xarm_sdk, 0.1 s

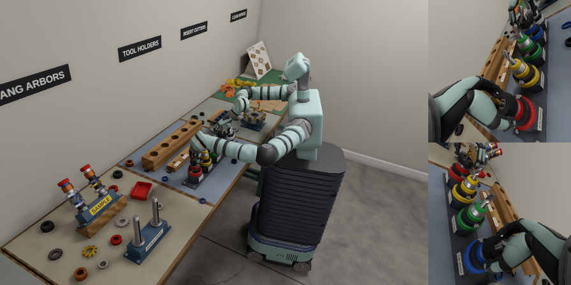R 471 81 130, -1 0 -100, 95 31 -1, 49, tips 12 8 105, 20 70 106, 4 70 106. L 551 371 129, -1 0 -100, -60 80 1, 50, tips 13 -8 104, 20 -71 105, 5 -70 106. Base. Camera 255 1501 1002, 15 -82 -55, -97 -22 6
right.set_servo_cartesian([471.1, 80.7, 130.0, -179.4, -0.1, 107.8])
right.set_gripper_position(522)
right.move_thumb(12.1, 8.0, 104.6)
right.move_index(20.2, 70.3, 105.5)
right.move_middle(4.3, 69.9, 105.8)
left.set_servo_cartesian([551.1, 370.7, 129.3, 179.6, -0.2, -143.1])
left.set_gripper_position(524)
left.move_thumb(13.1, -8.2, 104.5)
left.move_index(20.4, -70.6, 105.4)
left.move_middle(5.3, -70.3, 105.6)
base.move(0.0, 0.0, 0.0)

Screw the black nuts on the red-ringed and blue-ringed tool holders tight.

right.set_servo_cartesian([472.4, 79.2, 129.5, -179.7, 0.3, 131.8])
right.set_gripper_position(577)
right.move_thumb(12.1, 6.1, 104.6)
right.move_index(20.2, 73.0, 105.5)
right.move_middle(5.2, 73.2, 104.8)
left.set_servo_cartesian([550.7, 369.8, 129.4, 180.0, -0.1, -117.6])
left.set_gripper_position(579)
left.move_thumb(12.8, -5.4, 104.5)
left.move_index(20.4, -72.6, 105.4)
left.move_middle(5.3, -72.6, 105.6)
base.move(-0.1, -0.2, 0.0)
